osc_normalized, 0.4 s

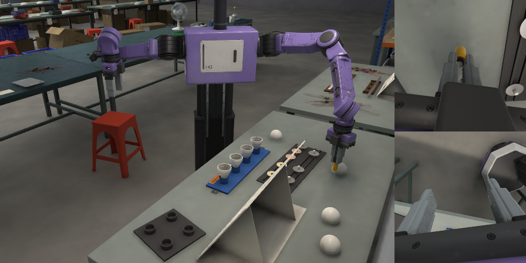R 310 -469 328, 0 0 -100, -97 24 0, 75. L 574 395 105, 1 0 -100, -85 -52 -1, 11. Base. Camera 1653 -230 770, -90 7 -43, 8 100 -1

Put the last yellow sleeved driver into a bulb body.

[0.000, 0.000, 0.000, 0.000, 0.000, 0.000, -0.59, -0.383, -0.433, 0.083, 0.003, 0.002, -0.055, 0.83, 0.000, 0.000, 0.000]
